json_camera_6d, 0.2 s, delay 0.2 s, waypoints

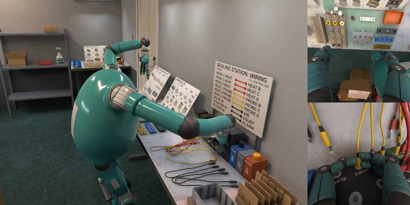R 352 260 1327, -10 71 69, -29 -69 67, 3, tips 0 -12 129, 12 7 131, -12 10 131. L -64 -205 1725, -1 94 34, 31 33 -89, 126, tips 0 75 145, 12 -74 147, -12 -74 147. Base. Camera 733, 1 -94 -34
{"right": {"position": [0.352, 0.260, 1.327], "rotation": [-0.952, 0.139, -0.273, -0.291, -0.688, 0.665], "gripper": 0.003, "thumb": [0.000, -0.012, 0.129], "index": [0.012, 0.007, 0.131], "middle": [-0.012, 0.010, 0.131]}, "left": {"position": [-0.064, -0.205, 1.725], "rotation": [0.951, -0.096, 0.295, 0.310, 0.326, -0.893], "gripper": 0.126, "thumb": [0.000, 0.075, 0.145], "index": [0.012, -0.074, 0.147], "middle": [-0.012, -0.074, 0.147]}, "base": [0.000, 0.000, 0.000]}

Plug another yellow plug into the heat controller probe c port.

{"right": {"position": [0.353, 0.260, 1.328], "rotation": [-0.952, 0.146, -0.268, -0.292, -0.688, 0.664], "gripper": 0.021, "thumb": [0.000, -0.020, 0.130], "index": [0.012, 0.019, 0.131], "middle": [-0.012, 0.019, 0.131]}, "left": {"position": [-0.063, -0.205, 1.725], "rotation": [0.951, -0.101, 0.293, 0.310, 0.325, -0.894], "gripper": 0.126, "thumb": [0.000, 0.075, 0.145], "index": [0.012, -0.074, 0.147], "middle": [-0.012, -0.074, 0.147]}, "base": [0.000, 0.000, -0.001]}
